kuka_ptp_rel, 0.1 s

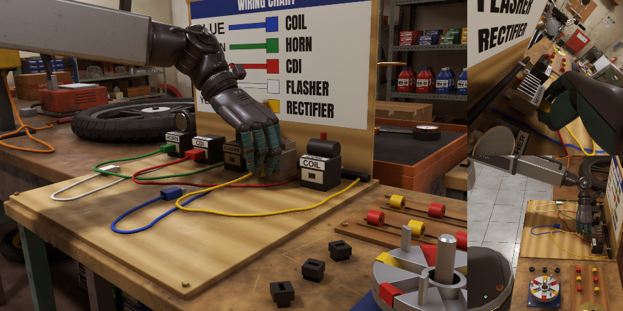R joints 30 79 209 -41 -71 93, 624 -464 33, 7 -8 -99, -35 -94 5, 25, tips 11 31 121, 19 73 123, 3 69 124, -13 56 119, -28 61 107. Torso joints 715. Camera -24 -729 237, 87 43 -26, 43 -90 -5

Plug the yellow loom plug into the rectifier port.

GRIP(13.8)
SET_index({index_x -0.4, index_y 4.9, index_z 0.3})
SET_middle({middle_x 0.5, middle_y -1.2, middle_z -0.7})
SET_ring({ring_x 0.4, ring_y -2.0, ring_z -1.0})
